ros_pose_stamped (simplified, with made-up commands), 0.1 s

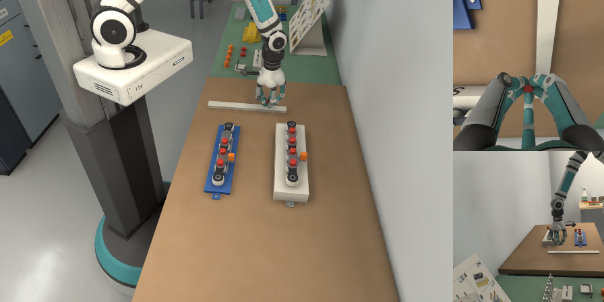R 398 354 911, 0 1 -100, 51 86 1, 14, tips 0 -15 146, 14 -5 146, 9 12 146, -9 12 146, -15 -5 146. Base. Camera 809 -587 1620, -39 61 -69, 85 53 0
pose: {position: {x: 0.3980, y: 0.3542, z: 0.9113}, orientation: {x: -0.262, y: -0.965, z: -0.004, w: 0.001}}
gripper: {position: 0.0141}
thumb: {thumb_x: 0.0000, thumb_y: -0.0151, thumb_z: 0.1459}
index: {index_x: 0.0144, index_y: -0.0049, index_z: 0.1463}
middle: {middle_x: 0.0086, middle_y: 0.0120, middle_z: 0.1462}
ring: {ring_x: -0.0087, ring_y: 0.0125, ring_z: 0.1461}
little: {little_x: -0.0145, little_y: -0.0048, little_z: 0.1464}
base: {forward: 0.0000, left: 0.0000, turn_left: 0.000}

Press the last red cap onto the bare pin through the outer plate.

pose: {position: {x: 0.3849, y: 0.3023, z: 0.9173}, orientation: {x: -0.262, y: -0.965, z: -0.001, w: 0.001}}
gripper: {position: 0.0000}
thumb: {thumb_x: 0.0000, thumb_y: -0.0057, thumb_z: 0.1405}
index: {index_x: -0.0006, index_y: 0.0001, index_z: 0.1368}
middle: {middle_x: -0.0007, middle_y: -0.0005, middle_z: 0.1368}
ring: {ring_x: -0.0006, ring_y: 0.0005, ring_z: 0.1377}
little: {little_x: -0.0003, little_y: 0.0009, little_z: 0.1382}
